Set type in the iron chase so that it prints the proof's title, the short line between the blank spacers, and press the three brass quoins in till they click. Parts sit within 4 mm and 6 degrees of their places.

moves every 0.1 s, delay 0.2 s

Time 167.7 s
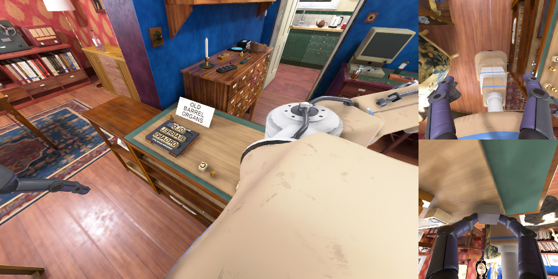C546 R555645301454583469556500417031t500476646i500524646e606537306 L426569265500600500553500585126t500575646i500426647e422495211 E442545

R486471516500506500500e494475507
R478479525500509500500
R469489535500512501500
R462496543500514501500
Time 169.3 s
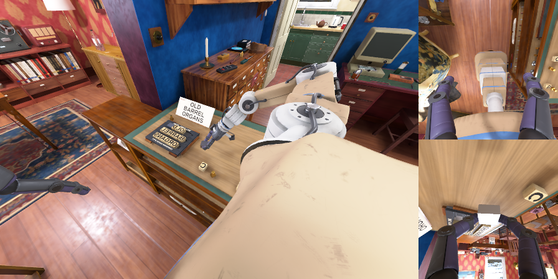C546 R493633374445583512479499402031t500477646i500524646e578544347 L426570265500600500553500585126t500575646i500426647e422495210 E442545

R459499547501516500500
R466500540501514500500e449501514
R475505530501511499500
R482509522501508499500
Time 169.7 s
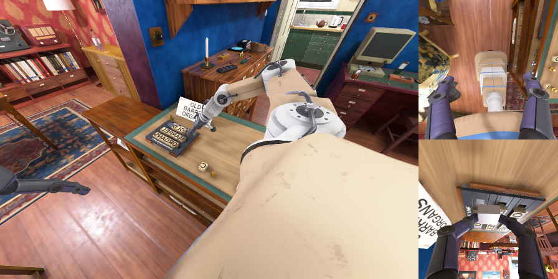C546 R474633396450583525455499411031t500477646i500524646e556545358 L426570265500600500553500585126t500575646i500426647e422495210 E442545

R491512512501505500500
R498509504501503500500
R502505500
hold
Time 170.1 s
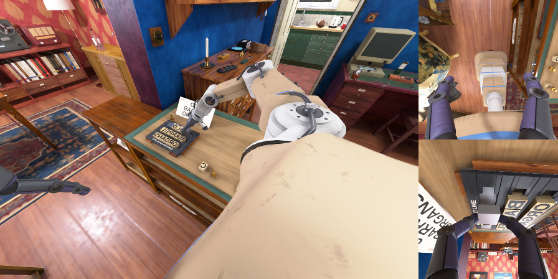C546 R468637405452583530447500415031t500477646i500524646e542547360 L426570265500600500553500585126t500575646i500426647e422495210 E442545

hold
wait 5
R500498499
R499499500
R499503500
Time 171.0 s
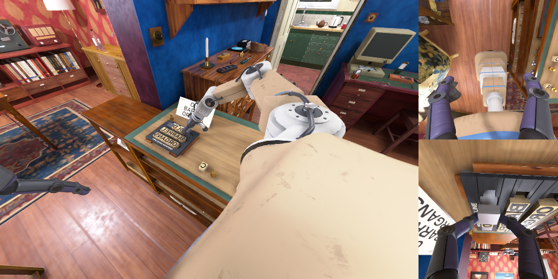C546 R468638405453583531446501416031t500477646i500524646e541548360 L426570265500600500553500585126t500575646i500426647e422495210 E442545

R500508499
R501509499
R501508498
R499505499
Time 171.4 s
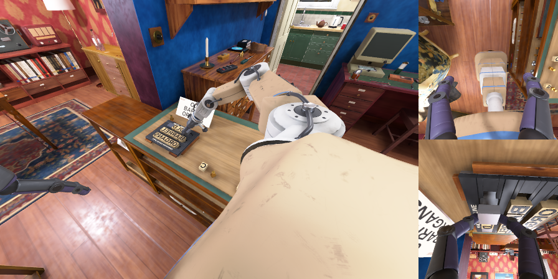C546 R467641405453583531446500416031t500477646i500524646e540549360 L426570265500600500553500585126t500575646i500426647e422495210 E442545

R498502500
hold
hold
hold
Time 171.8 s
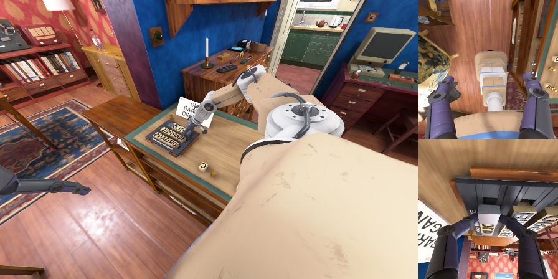C546 R467644406453583531446501416031t500477646i500524646e538551360 L426570265500600500553500585126t500575646i500426647e422495210 E442545

R500500499t500507498i500490498
Rt500499500i500499500
Rt500498500i500502500
Rt500496500i500504500
Rt500496500i500505500
R500498498
R500493498
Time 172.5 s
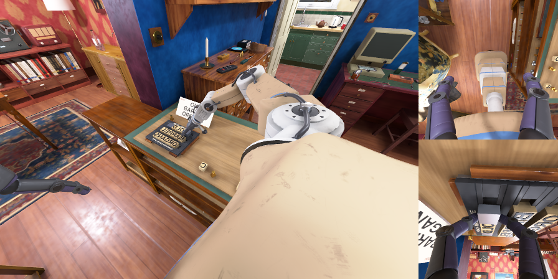C546 R467644406453583531446500416034t500474646i500525646e538551360 L426570265500600500553500585126t500575646i500426647e422495210 E442545

R501486497500498500500t500504500i500502501
R504477494499495499500i500501501
R506473489499490498500t500505500i500501500
R510477483499482496500t500501500i500498500
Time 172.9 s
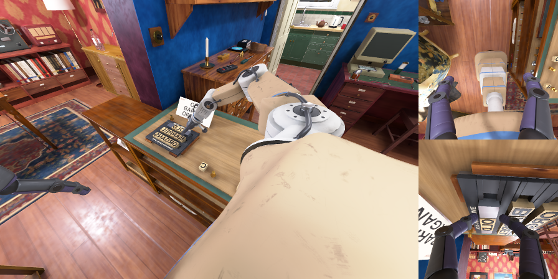C546 R467641405453583530448500415038t500474646i500528646e539550360 L426570265500600500553500585126t500575646i500426647e422495210 E442545

R513486477498475494500t500504499i500492498
R517493470498466492500t500502500i500496500
R520497464498460491500i500496500
R522498459500455490500i500497501
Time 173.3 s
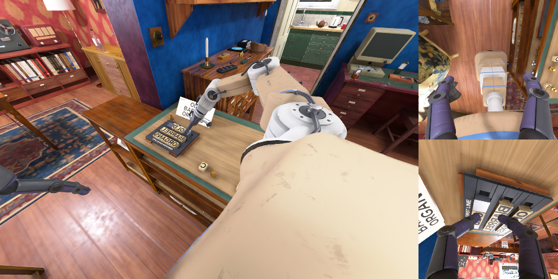C546 R472633396452587510481501402028t500479645i500523646e546544360 L426570265500600500553500585126t500575646i500426647e422495210 E442545

R523498457501453489500t500503499i500495499
R523498456503452489500t500509497i500488496
R523498454505451490500t500502499i500497499
R523498454507451491500t500497502i500503502e494497502
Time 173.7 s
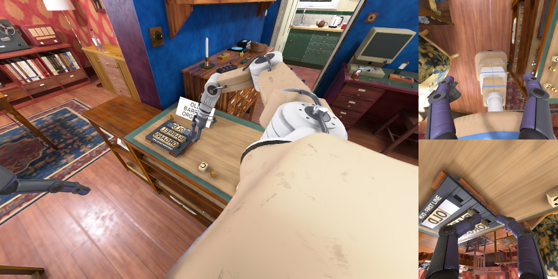C546 R481633381465593487536501407022t500481645i500520646e546541360 L426570265500600500553500585126t500575646i500426647e422495210 E442545

R524498453508451492500t500495502e497501500
R525499453509451493500e497498499
R523499454510452495500i500501500
R523498455510453497500
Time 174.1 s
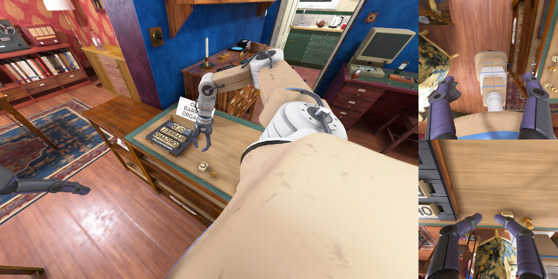C546 R491633362488597481587502452023t500480646i500520647e545539360 L426569265500600500553500585126t500575646i500426647e422495210 E442545

R523498457510456498500
R520499461508460500500
R518500466507465501500
R514502474505474502500
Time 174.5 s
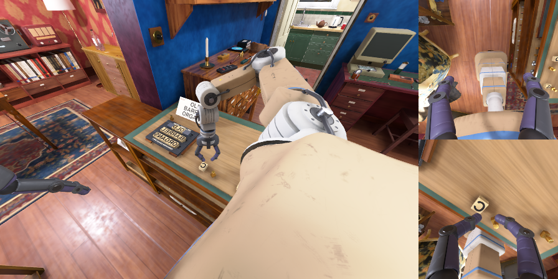C546 R500633345501600493599501515024t500480646i500520646e546538360 L426569265500600500553500585126t500575646i500426647e422495210 E442545

R510505481504482501500
R506507488502490501500
R502506494500495500500
R501503497
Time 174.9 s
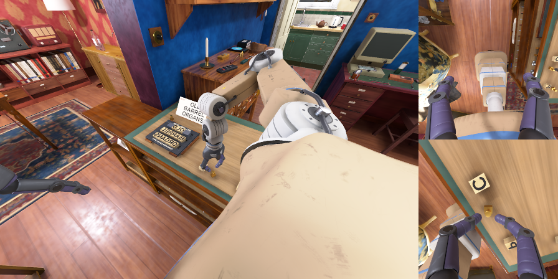C546 R505635336500600500588500548024t500480646i500520646e545539360 L426569265500600500553500585126t500575646i500426647e422495210 E442545

R500500499500500500500
hold
hold
R501506498i500499500
R501514499500499500500t500504499i500494499
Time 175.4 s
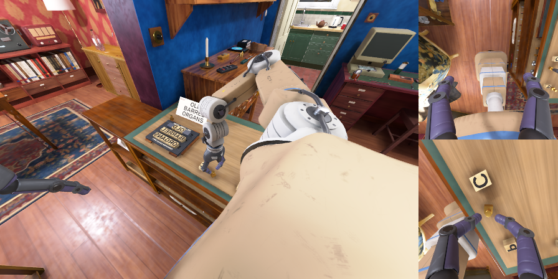C546 R506636335500600500586500551024t500480646i500520646e544540360 L426569265500600500553500585126t500575646i500426647e422495210 E442545

R500516499t500501500i500499500
R500513499t500503499i500496499e499511500
R500508499t500503501i500497501
R501503498t500504501i500496501
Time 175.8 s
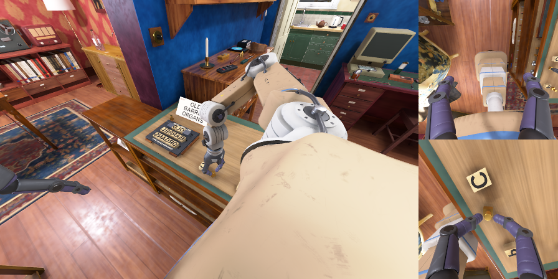C546 R506641335500600499586500551019t500482645i500517646e543542360 L426569265500600500553500585126t500575646i500426647e422495210 E442545

Rt500504501i500496501
Rt500505500i500494500
Rt500503499i500495498
Rt500506497i500491496
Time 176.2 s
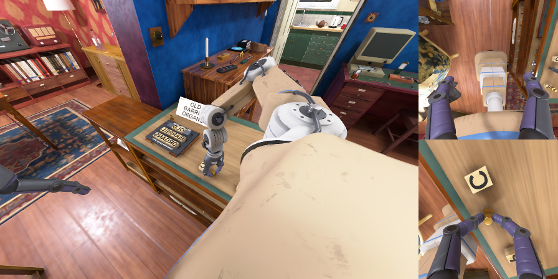C546 R506644335500600499586500551013t500485647i500515647e543545360 L426569265500600500553500585126t500575646i500426647e422495210 E442545

Rt500509495i500486493
Ri500487494
R500495499t500509496i500486494
R500490499
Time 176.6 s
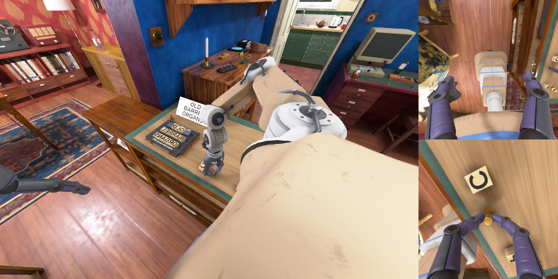C546 R506644335500600499586500551010t500486646i500513647e543545360 L426569265500600500553500585126t500575646i500426647e422495210 E442545

R499481500500502500500
R497472501500506500500
R493470506500513500500
R487477510500521500500
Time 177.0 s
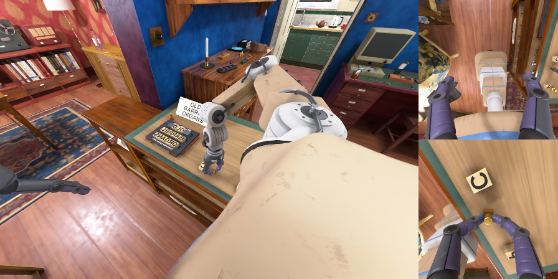C546 R506640335500600499586501550010t500486646i500513646e544543360 L426569265500600500553500585126t500575646i500426647e422495210 E442545

R481486516500531500500
R475494520500539499500
R471498524500547499500
R467498528500553500500e475497500
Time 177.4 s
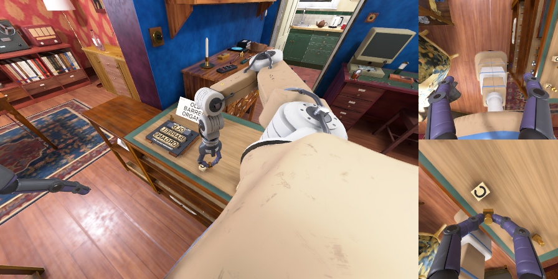C546 R500631340499600499597501523010t500486646i500513646e544539360 L426569265500600500553500585126t500575646i500426647e422495210 E442545

R466498529501556500500e473497501
R465498530501557501500e471499498
R466498529501557501500e471502497
R465498530501558501500e468503496
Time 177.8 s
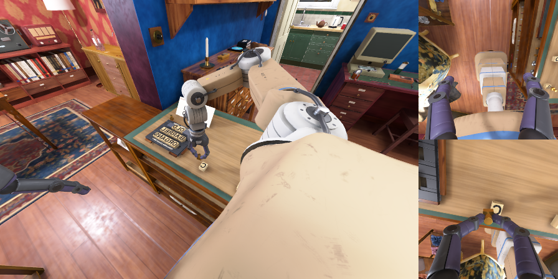C546 R487631352500600499588500453010t500486646i500513646e534538361 L426569265500600500553500585126t500575646i500426647e422495210 E442545

R466498529500557500500
R466498529501556500500
R469498526501552500500e461504489
R473498523501545500500e462502486
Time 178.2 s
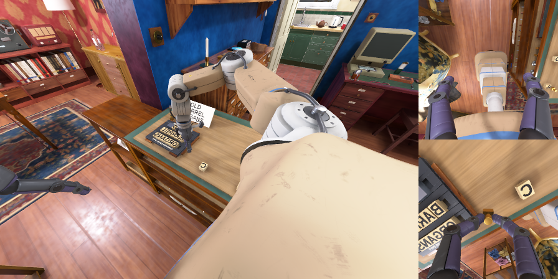C546 R473632364500600499526499403010t500486646i500513646e521539359 L426570265500600500553500585126t500575646i500426647e422495210 E442545

R479500519501535501500
R485505514501527501500
R491507508501518500500
R496507503501509500500
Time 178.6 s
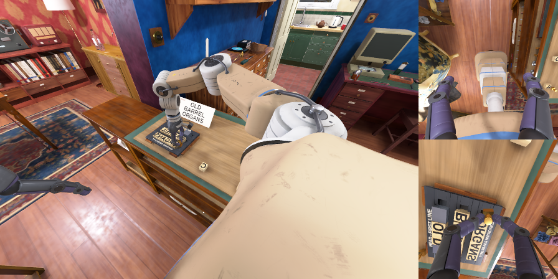C546 R461632375500600499462500408010t500486646i500513646e507542354 L427570265500600500553500585126t500575646i500426647e422495210 E442545

R498505500
hold
R501499498501500500500
hold
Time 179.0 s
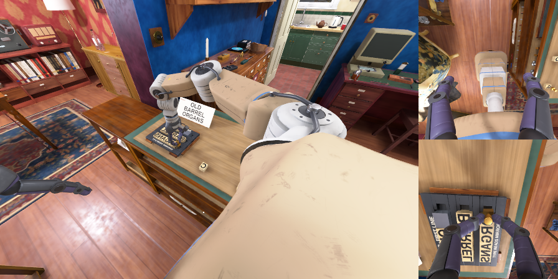C546 R459636377500600500447500415010t500486646i500513646e502545352 L427570265500600500553500585126t500575646i500426647e422495210 E442545

hold
R502502499500501500500
R502506499500502500500
R502509498
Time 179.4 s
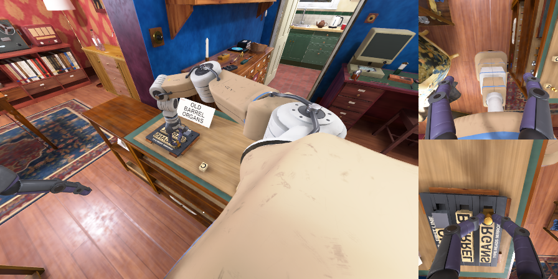C546 R458636377500600501446501416010t500486646i500513646e502545352 L427570265500600500553500585126t500575646i500426647e422495210 E442545

R501508498
R501507498
R501505498
R501502498
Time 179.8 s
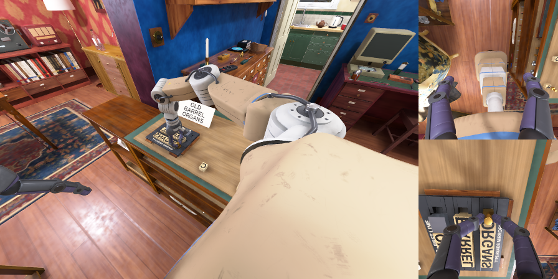C546 R459640378500600500445500416010t500486646i500513646e501548351 L427570265500600500553500585126t500575646i500426647e422495210 E442545

hold
R501498498
hold
Rt500512495i500482492
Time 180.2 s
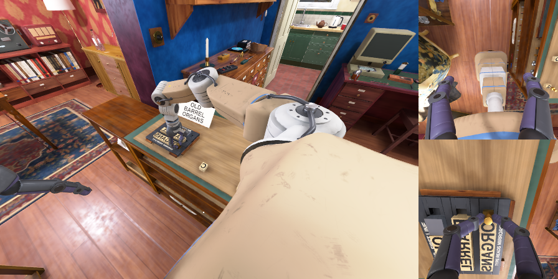C546 R459642378500600500445500416010t500486646i500513646e500549350 L427570265500600500553500585126t500575646i500426647e422495210 E442545

R501501497t500522490i500469483
R501504497t500531482i500457470
R501506498i500457469
R502508498
R502509498
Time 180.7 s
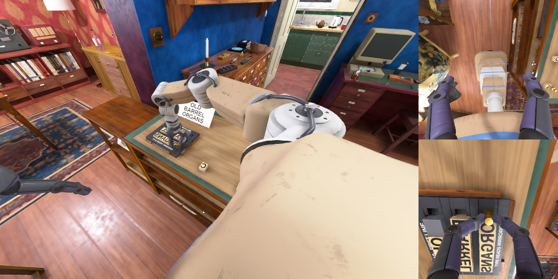C546 R458643378500600500445500416008t500488645i500513646e500550350 L427570265500600500553500585126t500575646i500426647e422495210 E442545

R502511498t500529482
hold
R503511498
hold
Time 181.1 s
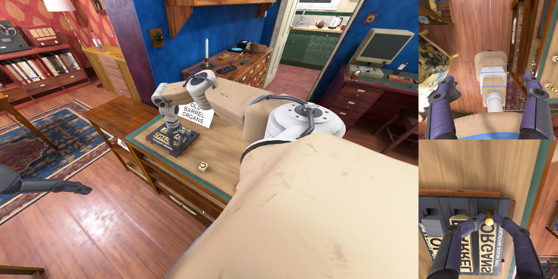C546 R458644379500600501445500417007t500488644i500513645e498551351 L426570266500600500553500585126t500575646i500426647e422495212 E442545

hold
R503504498t500524487i500463477
R503498498t500519492i500470485
R503494498t500513495i500478491
R503492498t500509497i500484494
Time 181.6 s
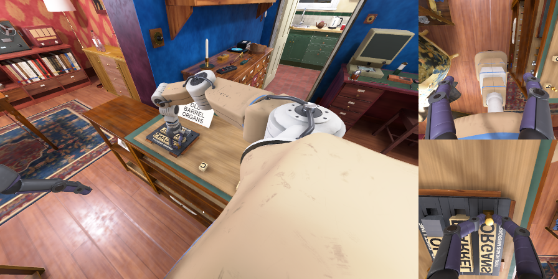C546 R458643379500600501445500416008t500488644i500513645e498550351 L426570266500600500553500585126t500575646i500426647e422495212 E442545

R502492498t500508497i500487495
Rt500507498i500489496
Rt500506498i500491497
Rt500505498i500493498
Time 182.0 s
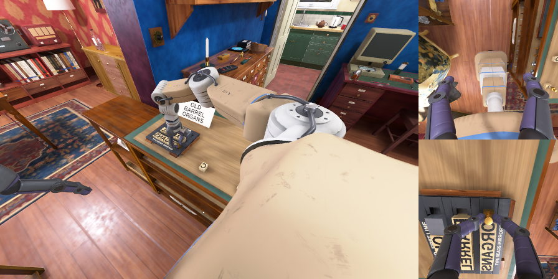C546 R459642378500600500445500416010t500487646i500513646e500549351 L427570265500600500553500585126t500575646i500426647e422495210 E442545

R501499497t500508497i500490496
R501503497t500517492i500475488
R501508497t500527485i500462476
R501509498t500531481i500456469
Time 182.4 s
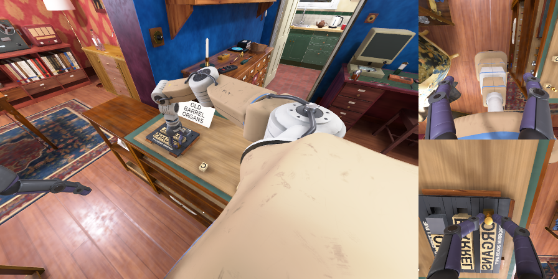C546 R459641378500600500445500416010t500487646i500514647e500549351 L427570265500600500553500585126t500575646i500426647e422495210 E442545

R502509498
R502511498
R502512498t500529482
R503513498
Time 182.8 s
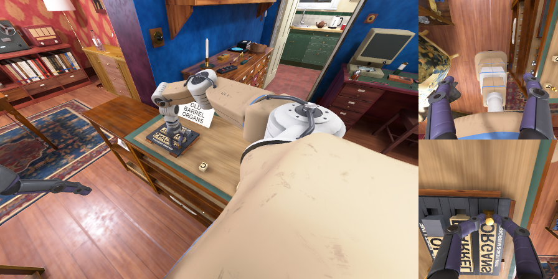C546 R458643379500600501445500417008t500489645i500513646e499550351 L427570265500600500553500585126t500575646i500426647e422495211 E442545

hold
hold
hold
R503505498t500527485i500459474
R503498498t500522489i500466481
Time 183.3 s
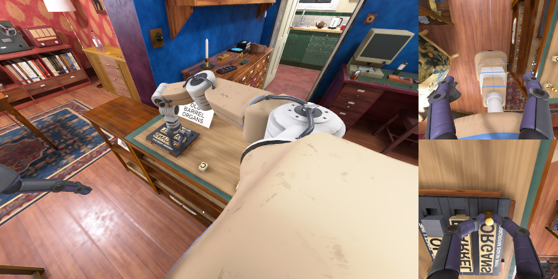C545 R458644379500600501445500417008t500489644i500513646e498551351 L426570266500600500553500585126t500575646i500426647e422495212 E442545

R503494498t500516493i500474487
R503492498t500510497i500483493
R502492498t500507498i500487495
Rt500506498i500490497
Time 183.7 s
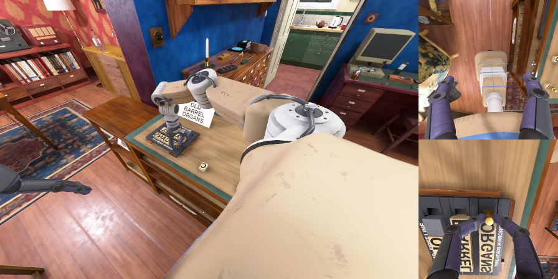C546 R458643378500600500445500416008t500488645i500513646e500550350 L426570265500600499553500585126t500575646i500426647e423495210 E442545

Rt500505498i500493498
Rt500504498i500494498
Rt500507497i500491496
R501503497t500517493i500477489
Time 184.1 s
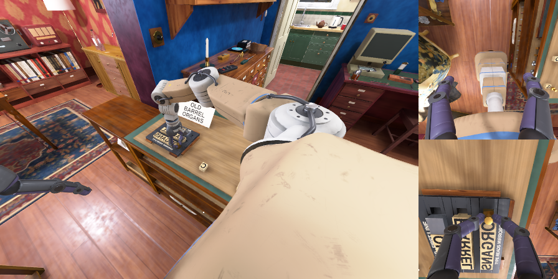C546 R459641378500600500445500416010t500487646i500513647e500549351 L427570265500600500553500585126t500575646i500426647e422495210 E442545

R501508497t500527485i500463477
R502509498t500531481i500456469
R502509498
R502511498t500529482
